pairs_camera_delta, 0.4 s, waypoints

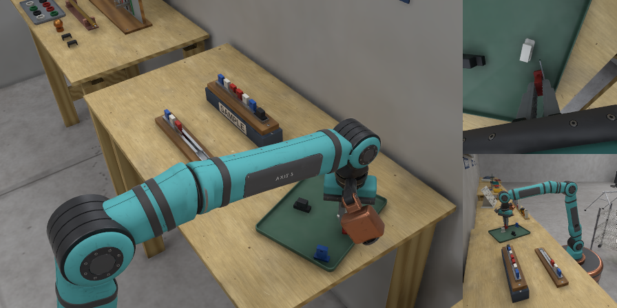R 270 149 1177, 8 76 64, 98 7 -21, 11. Base. Camera 1827, -8 -76 -64

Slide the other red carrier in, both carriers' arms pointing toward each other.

position x=-50 y=-60 z=-1 rotation rx=+0.3 ry=-1.8 rz=-1.6 grip=-11 | base forward=+0 left=+0 turn_left=+0.0
